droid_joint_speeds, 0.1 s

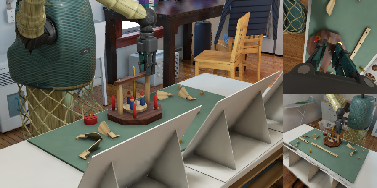R joints 136 24 46 112 -55 -60 -25, 656 -52 194, 0 0 -100, 100 -7 0, 26. Torso joints 572. Base. Camera 1743 -1377 702, -61 72 -34, 77 64 -2

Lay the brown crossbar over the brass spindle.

[0.00, 0.00, 0.00, 0.00, 0.00, 0.00, 0.00, 0.68, 0.000, 0.000, 0.000, 0.00]
